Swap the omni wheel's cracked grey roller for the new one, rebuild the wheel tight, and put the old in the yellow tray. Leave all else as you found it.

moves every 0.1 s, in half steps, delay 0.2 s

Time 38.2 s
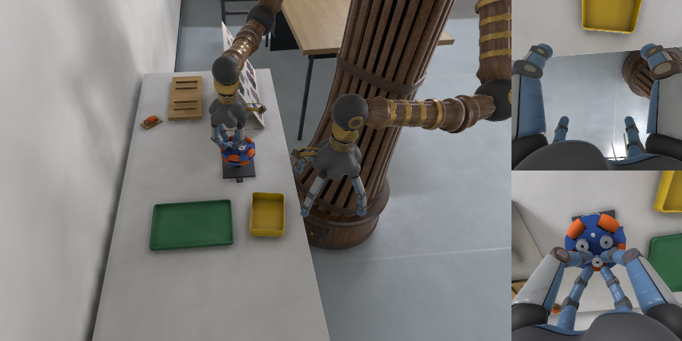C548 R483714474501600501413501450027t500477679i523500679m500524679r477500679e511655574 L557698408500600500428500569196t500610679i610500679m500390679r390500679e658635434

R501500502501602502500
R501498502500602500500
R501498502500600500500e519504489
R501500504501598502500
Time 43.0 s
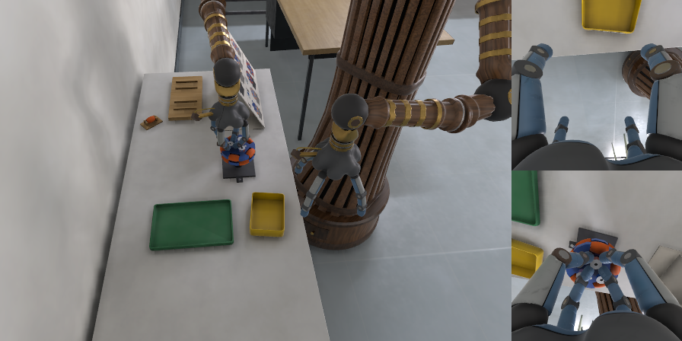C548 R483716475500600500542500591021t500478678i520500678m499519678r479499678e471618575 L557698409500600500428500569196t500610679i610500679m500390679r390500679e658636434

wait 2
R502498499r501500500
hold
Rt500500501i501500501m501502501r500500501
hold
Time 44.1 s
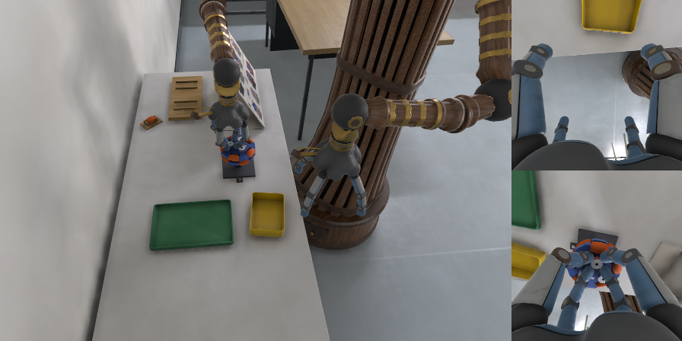C548 R483715474500600500560500580024t500478679i522500679m500522678r479500678e473622576 L557698408500600500428500569196t500610679i610500679m500390679r390500679e658635434

R501500502501602502500r499500501e530538502
R501500502501602502500r499500500
R501498502501602502500
R503500501500602500500
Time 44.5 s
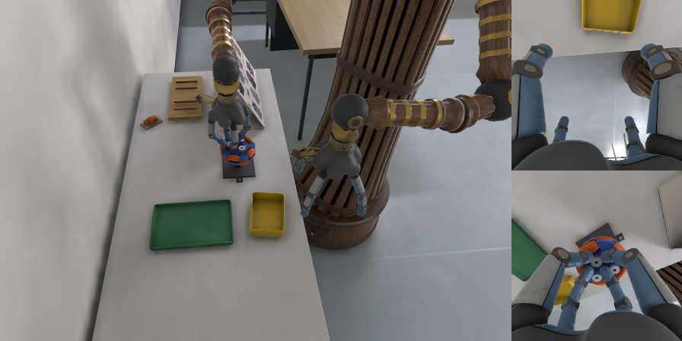C548 R482714474500600500599500514026t500477679i523500679m500523678r477500679e480631579 L557698409500600500428500569196t500610679i610500679m500390679r390500679e658635434

R503500501500602500500
R501500504501604502500e538534494
R501498504501606502500
R501498502501608502500
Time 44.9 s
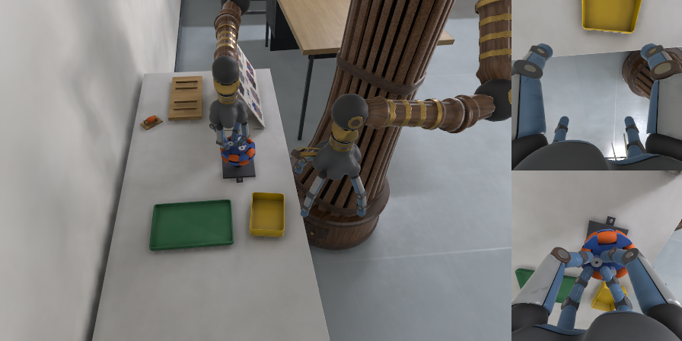C548 R483714474501600500579499438026t500477679i523500679m500523678r477500679e489641579 L557698409500600500428500569196t500610679i610500679m500390679r390500679e658635434

R503500501501608502500
R501500502501608502500e542528487
R501500502500606500500
R501498502500606500500
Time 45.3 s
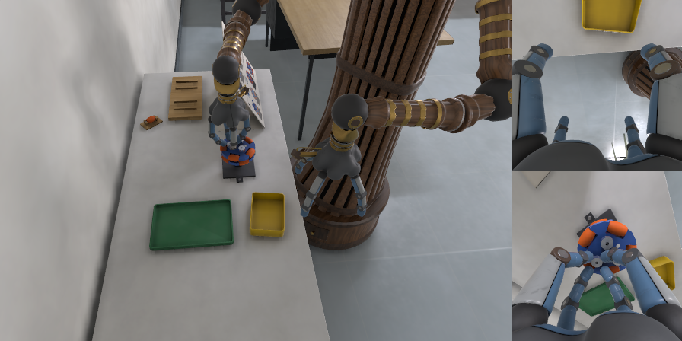C548 R483714475500600500506500400026t500477679i523500679m500523678r477500679e500649578 L557698409500600500428500569196t500610679i610500679m500390679r390500679e658635434

R501498502501606502500e537518484
R501500502501604502500
R501500502501602502500
R501500504501602502500e529512487
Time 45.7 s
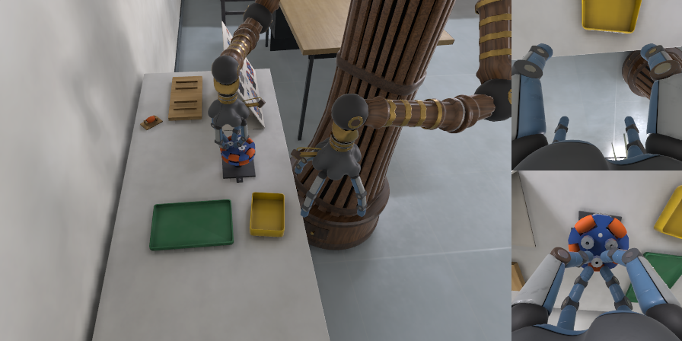C548 R483714474501600500431501428026t500477679i523500679m500523678r477500679e509654575 L557698408500600500428500569196t500610679i610500679m500390679r390500679e658635434

R501498504499602503500
R501498502499602503500
R501498502500602500500
R499498503500600500500e517504487
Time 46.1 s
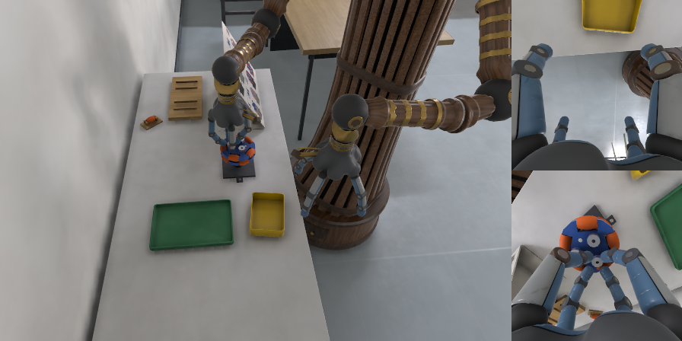C548 R483714474500600500400500499026t500477679i523500679m500523678r477500679e517657573 L557698408500600500428500569196t500610679i610500679m500390679r390500679e658635434

R501500504501598502500
R501504502501598502500
R501506502498596501500t500501500i499500500r501500500
R501506504498582501500t500505500i495500500m500496500r504500500e510502492
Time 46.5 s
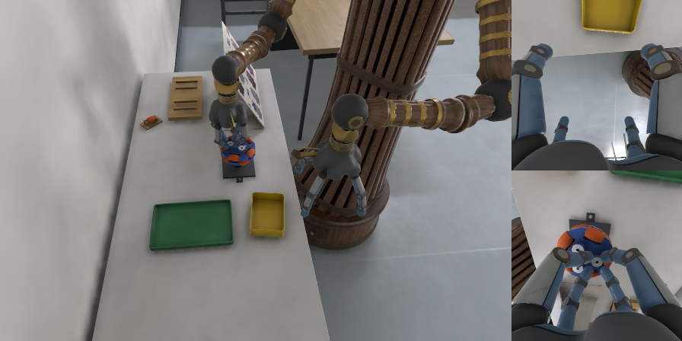C548 R483714474500600500429500570026t500477679i523500679m500523678r477500679e522659570 L557698408500600500428500569196t500610679i610500679m500390679r390500679e658635434

R501504504501564502500
R499502503501540502500t500504500i495500500m500496500r505500500
Rt500503498i495500497m500496498r504500498
Rt500509494i487500492m500489493r512500493
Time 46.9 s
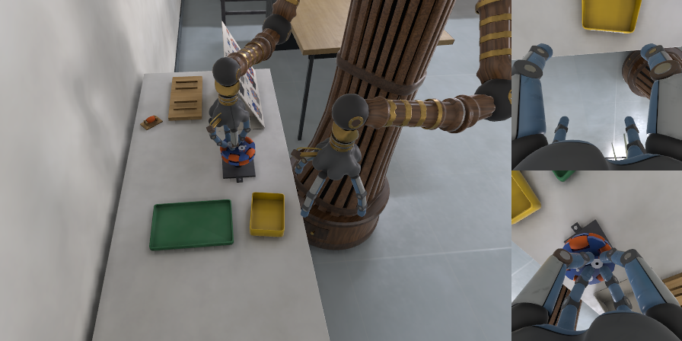C548 R483715474500600500475500597021t500480679i521500679m500521679r479500679e525659569 L557698408500600500428500569196t500610679i610500679m500390679r390500679e658635434

Rt500513492i481500488m500483489r517500489
Rt500510495i485501492m500487493r512500493
hold
Rm500488494
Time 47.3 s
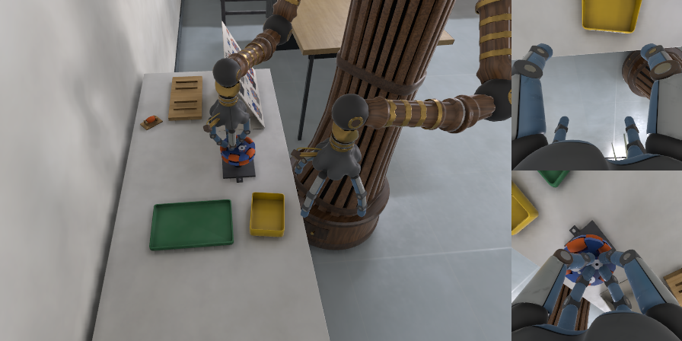C548 R483716474500600500481500598017t500482678i519500678m500518677r482500677e525659569 L557698408500600500428500569196t500610679i610500679m500390679r390500679e658635434

R500498506
hold
Rt500511494i484500491m500487493r513500493
Rt500512493i482500489m500485491r515500491
Rt500514492i479501488m500483490r517500490
R500498504500488500500
R500498504500450500500m500483490
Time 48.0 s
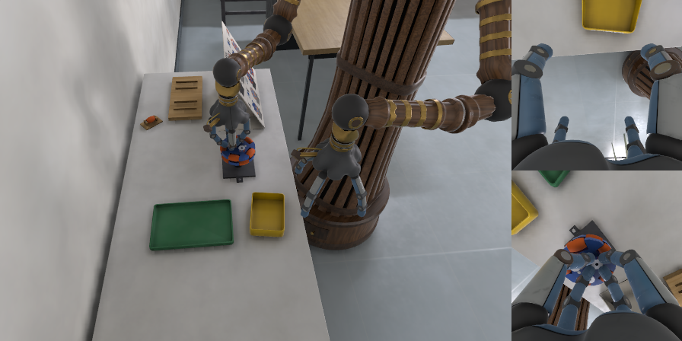C548 R483716474500600500481500598017t500482678i519500678m500518677r482500677e525660569 L557698408500600500428500569196t500610679i610500679m500390679r390500679e658635434

R500498504500416500500t500514492i480500488
R500496506500404500500e472492506
R500496506500402500500
R500498504501400497500
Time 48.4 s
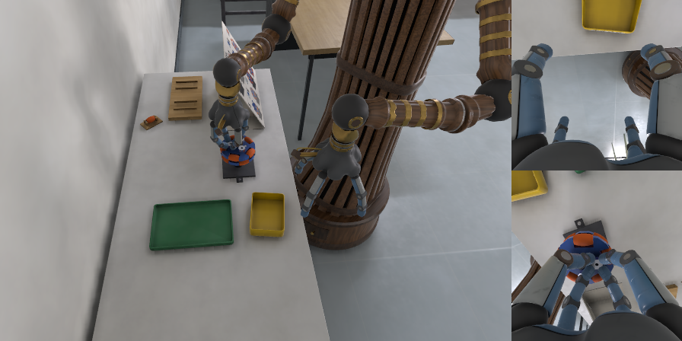C548 R483716474500600500440500580017t500482678i518501678m499518677r482499677e524659570 L557698408500600500428500569196t500610679i610500679m500390679r390500679e658635434

R500498504501400497500
R500498504500400500500e469488507
R500498504500398500500
R500498506499396498500i480498488m502483490r517501490
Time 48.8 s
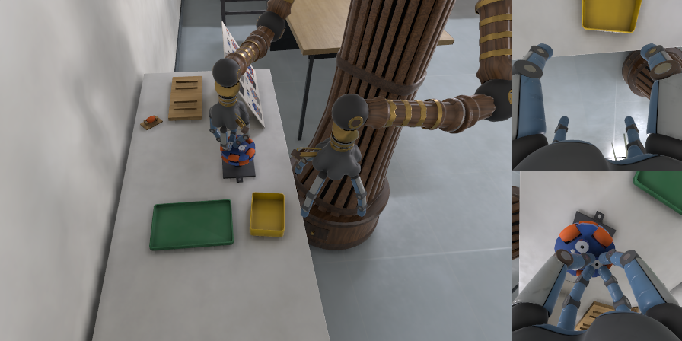C548 R483716474500600500400500507016t500482678i518501678m499518677r482499677e517657573 L557698408500600500428500569196t500610679i610500679m500390679r390500679e658636434

R500498504499398498500e460482508
R500498504500398500500
R500498504500396500500
R500498504502396499500e453474505
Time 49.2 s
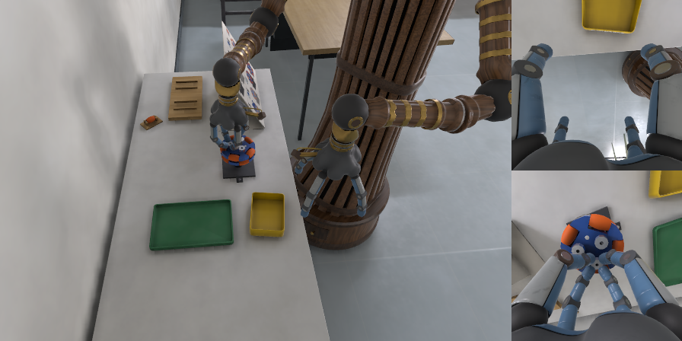C548 R483716474500600500419500441016t500483678i518501678m500518677r482500677e512655575 L557698408500600500428500569196t500610679i610500679m500390679r390500679e658636434

R501498504502394499500
R501498504499394498500
R500496504499394498500e448464504
R501498504499392498500
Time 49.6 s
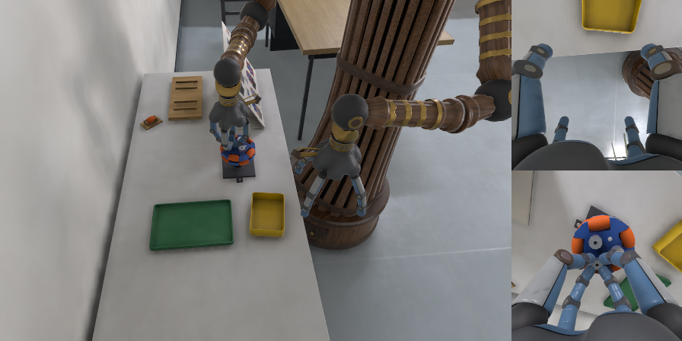C548 R482716474499600500498500400016t500483678i518501678m499519677r482500677e501650578 L557698408500600500428500569196t500610679i610500679m500390679r390500679e658636434

R501498504502392499500m503482489
R501496504502392499500
R501498504499392498500e449456495
R501498504499394498500
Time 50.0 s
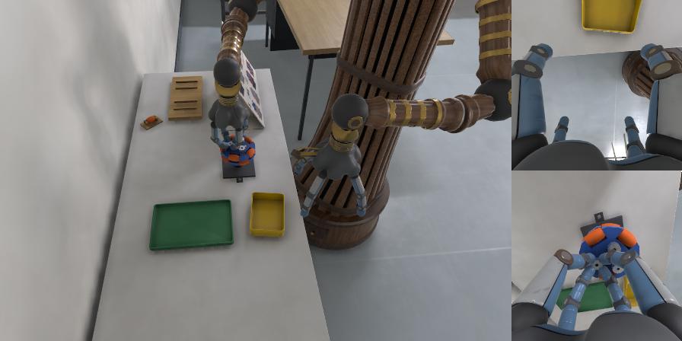C548 R482716474499600500573501432016t500483678i518501678m499519677r482500677e491641579 L557698408500600500428500569196t500610679i610500679m500390679r390500679e658635434

R501496504500396500500i481497489m504482490r518502489
R501498504500396500500
R501498504499396498500
R501498504501398497500e462450484
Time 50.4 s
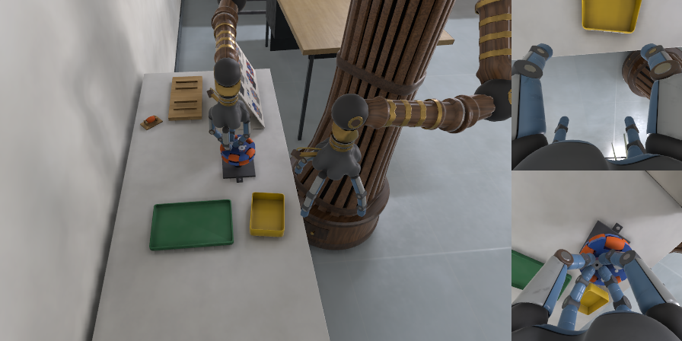C548 R482716474499600500600501507016t500483678i518500678m499518677r482500677e481632579 L557698408500600500428500569196t500610679i610500679m500390679r390500679e658635434

R501498504502398499500
R502498506500402500500t500511494i486498492m502487493r514501493
R502498506499418498500t500504498i495500498m501495498r505500498
R500498504499440498500t500499500i500501500m500501500r499500500
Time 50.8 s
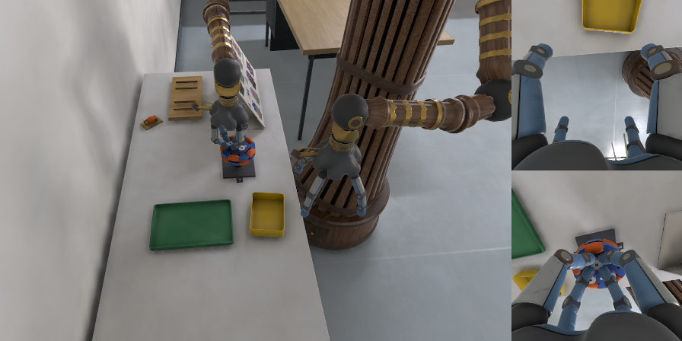C548 R483716474500600500566500575017t500482678i518500678m500518677r482500677e473622576 L557698408500600500428500569196t500610679i610500679m500390679r390500679e658635434

R500498504500470500500i501500500m500502500r499501500
R501498504500492500500t500499499i502500499m500502499r499501499
Rm500502500r500501499
Rm500501500r500501499
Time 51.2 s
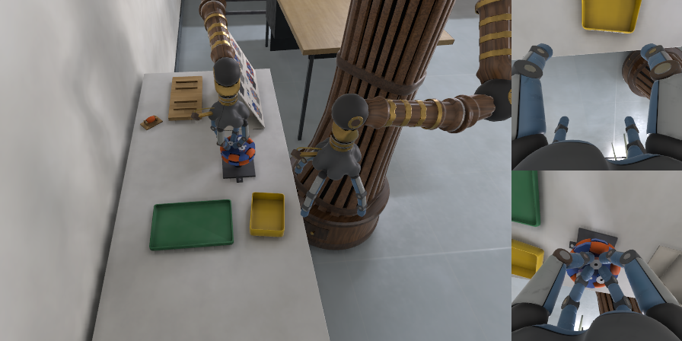C548 R482716475500600500542500591021t500479679i519500678m499519677r479499678e471619576 L557698409500600500428500569196t500610679i610500679m500390679r390500679e658635434

R501498502500508500500m500499500
R501492502500542500500
R501488502500580500500
R503490501500598500500e524534502
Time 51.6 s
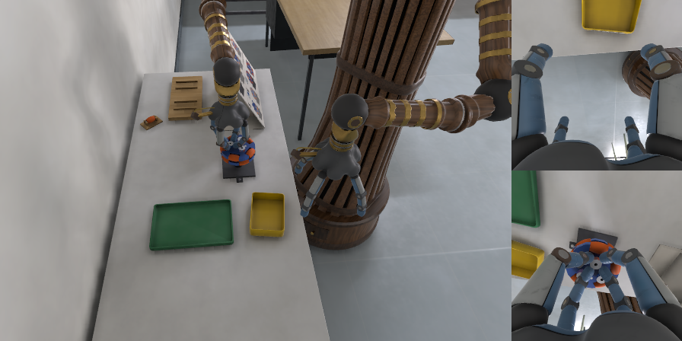C548 R482715475500600500555500584021t500479678i521500677m499520677r479500677e472620576 L557698409500600500428500569196t500610679i610500679m500390679r390500679e658635434

R503496501500602500500e528536500
R501498502500602500500t500498501i501500501m500502501r500500501
R501500502501602502500i502500501m501503502r499500501
R501500502501602502500t500498501r498500501
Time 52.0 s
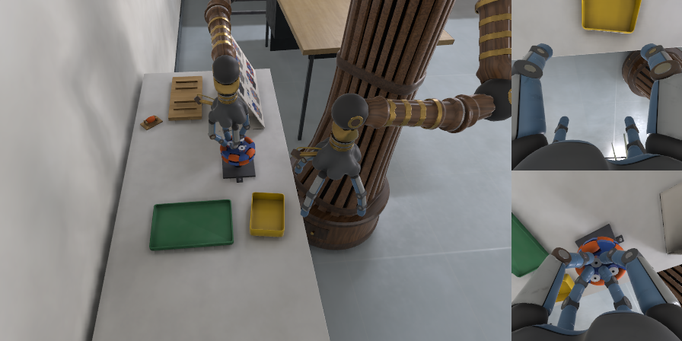C548 R482714475501600500598499521021t500479678i521500677m499520677r479500677e478629579 L557698409500600500428500569196t500610679i610500679m500390679r390500679e658635434

R503500501501602502500
R503498501501602502500t500499500e538536492
R503498501500604500500m500501500
R501500502500606500500
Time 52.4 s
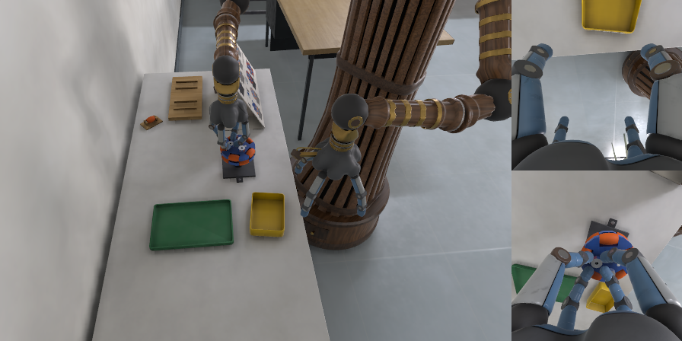C548 R483714475500600500583500445025t500477679i522500678m500522679r477500678e487639579 L557698409500600500428500569196t500610679i610500679m500390679r390500679e658635434

R501500502501608502500
R501500502501608502500e542528487
R501500502501608502500
R501498502501606502500
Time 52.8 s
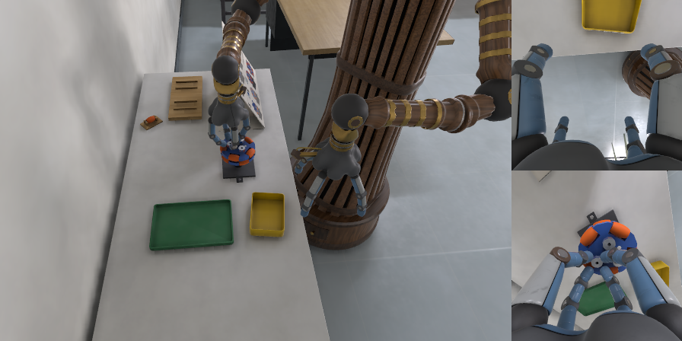C548 R482714474501600500515500401027t500477679i522500678m500523678r477500678e498647578 L557698408500600500428500569196t500610679i610500679m500390679r390500679e658635434

R503500503501606502500e539524485
R503500503500606500500
R501498502500604500500
R501498502501602502500e530512484
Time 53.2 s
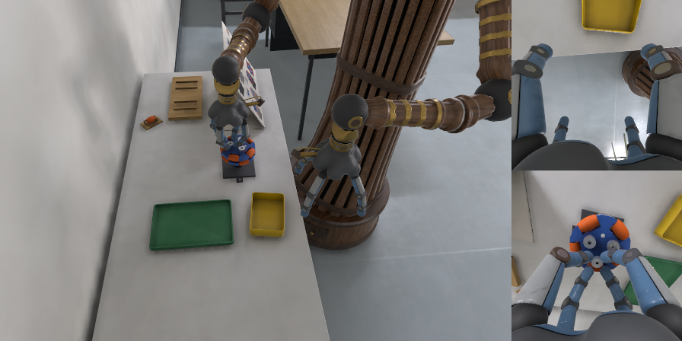C548 R483714475501600500437501423027t500477679i522500678m500523678r477500679e508653576 L557698408500600500428500569196t500610679i610500679m500390679r390500679e658636434

R501500502501602502500
R501500502499602503500
R501498502501602502500e523508487
R501498504501602502500
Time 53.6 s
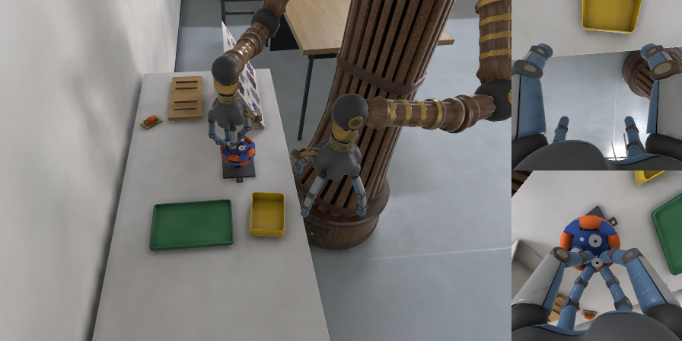C548 R483714474501600500400501492027t500477679i522500678m500523678r477500679e516657573 L557698408500600500428500569196t500610679i610500679m500390679r390500679e658635434

R499498503501600502500
R501500504500598500500
R501504504499596503500e515502490
R501506502499594503500t500501500m500499500r501500500
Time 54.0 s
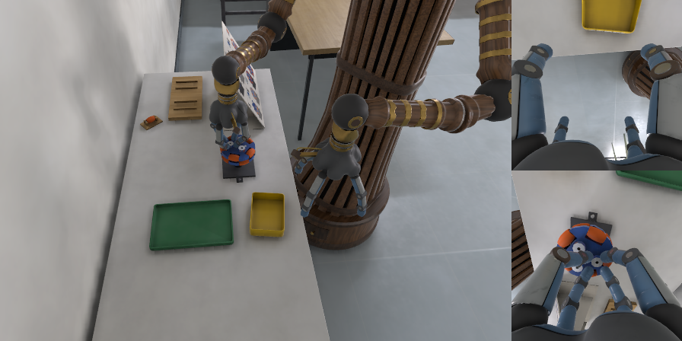C548 R483714475501600500424500565027t500477679i522500678m500523678r477500679e521658570 L557698408500600500428500569196t500610679i610500679m500390679r390500679e658636434

R501506502500582500500t500505500i496500500m500496500r504500500
R501506504500564500500
R499502503501536502500t500504500m500496500r505500500
Rt500503498i495500497m500495497r505500497
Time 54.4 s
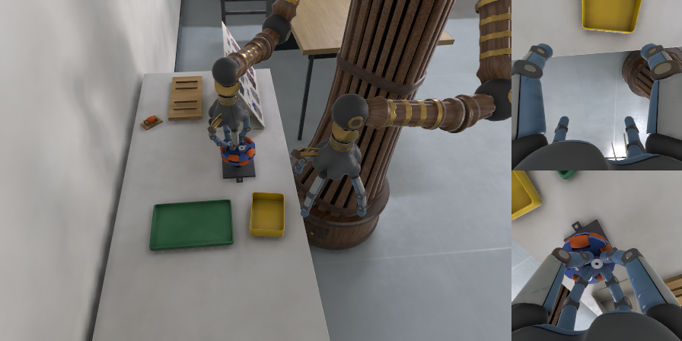C548 R483716474501600500476500597021t500480679i521500679m500520679r480500679e525659569 L557698408500600500428500569196t500610679i610500679m500390679r390500679e658635434

Rt500508495i487500493m500488493r512500493
R500500504498500501500t500510494i486500492m500486492r513499492
hold
R500496504500498500500
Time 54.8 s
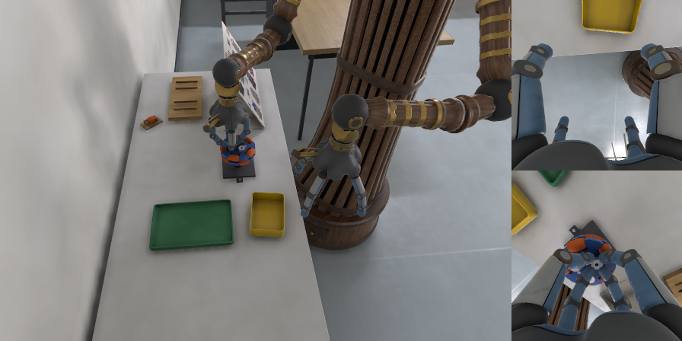C548 R483716474500600500481500598018t500481678i519500678m500518678r482500677e526659569 L557698408500600500428500569196t500610679i610500679m500390679r390500679e658635434

R501496502500466500500m500488494r511500494
R501498502500426500500i486500492m500488493r512500493
R501496504500406500500t500511494i484499491m501485492r515501492e472492504
R500496504499402498500t500512493i482499490m501483490r517501490
